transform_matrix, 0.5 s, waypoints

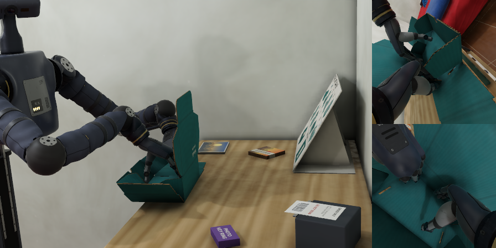R 524 -24 41, 1 -1 -100, 98 21 0, 89, tips 18 -5 124, 21 103 125, 3 96 126, -13 103 122, -28 102 104. L 541 106 23, 43 0 -90, -2 100 -1, 0, tips 12 -42 124, 20 -53 126, 4 -53 123, -13 -52 121, -29 -52 109. Base. Camera 975 -1390 510, -26 94 -21, 97 25 -6
right matrix: -0.207 0.978 0.006 0.524 0.978 0.207 -0.008 -0.024 -0.009 0.005 -1.000 0.041; gripper: 0.089; thumb: 0.018 -0.005 0.124; index: 0.021 0.103 0.125; middle: 0.003 0.096 0.126; ring: -0.013 0.103 0.122; little: -0.028 0.102 0.104
left matrix: -0.902 -0.021 0.431 0.541 -0.024 1.000 -0.002 0.106 -0.430 -0.012 -0.903 0.023; gripper: 0.000; thumb: 0.012 -0.042 0.124; index: 0.020 -0.053 0.126; middle: 0.004 -0.053 0.123; ring: -0.013 -0.052 0.121; little: -0.029 -0.052 0.109
base: 0.000 0.000 0.000

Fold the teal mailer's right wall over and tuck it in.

right matrix: -0.131 0.991 0.032 0.520 0.983 0.134 -0.129 -0.084 -0.132 0.015 -0.991 0.135; gripper: 0.079; thumb: 0.015 0.004 0.126; index: 0.021 0.097 0.126; middle: 0.004 0.094 0.125; ring: -0.013 0.096 0.121; little: -0.028 0.097 0.106
left matrix: -0.914 -0.026 0.405 0.543 -0.025 1.000 0.008 0.108 -0.406 -0.003 -0.914 0.004; thumb: 0.021 -0.082 0.100; index: 0.019 -0.030 0.114; middle: 0.005 -0.044 0.119; ring: -0.012 -0.048 0.119; little: -0.027 -0.049 0.108
